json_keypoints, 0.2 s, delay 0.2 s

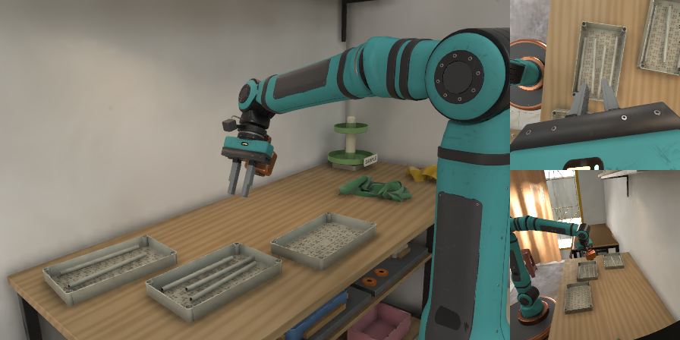R 556 -115 204, 2 45 -89, 99 12 8, 24. Base. Camera -16 685 518, 53 -81 -26, -84 -54 -4
{"arm": {"points": [554.2, -169.4, 311.5, 534.7, -117.8, 202.7, 577.7, -112.5, 206.2]}, "base": [0.0, 0.0, 0.000]}

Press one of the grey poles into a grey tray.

{"arm": {"points": [557.6, -108.8, 290.9, 548.6, -43.9, 188.0, 591.5, -51.3, 188.8]}, "base": [-0.1, -0.2, 0.000]}
